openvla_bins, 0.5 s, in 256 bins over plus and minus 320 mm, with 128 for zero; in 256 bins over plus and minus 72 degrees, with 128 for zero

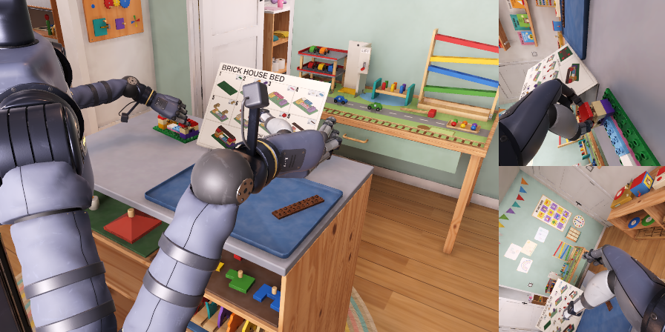R 73 -75 666, 0 -50 87, 98 18 10, 96, tips 15 -12 123, 21 106 124, 4 106 125, -13 107 122, -28 104 102. L -234 -157 1501, 51 32 80, -73 -33 59, 15, tips 15 -26 124, 15 -66 125, 7 -45 62, -10 -43 56, -22 -42 51. Base. Camera 1421, 2 -88 -47

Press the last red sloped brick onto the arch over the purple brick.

128 128 128 128 128 128 255 128 128 128 128 128 128 128 128 128 128 128 128 128 128 128 128 128 129 128 128 128 2 128 128 128 128 128 128 128 128 128 128 128 128 128 128 128 128 128 128
